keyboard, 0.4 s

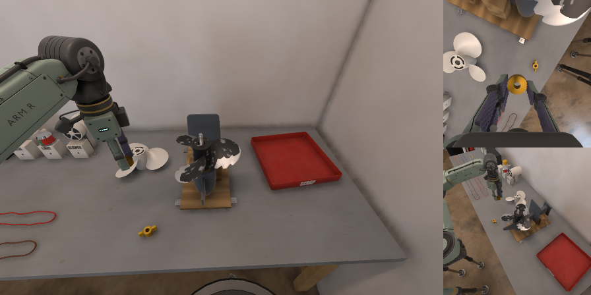R -259 342 346, 0 100 0, 43 0 -90, 34. Base. Head 9 41. Camera 595, 0 66 75, 100 0 0

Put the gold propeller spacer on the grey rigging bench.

> a12 f91 s5 x8
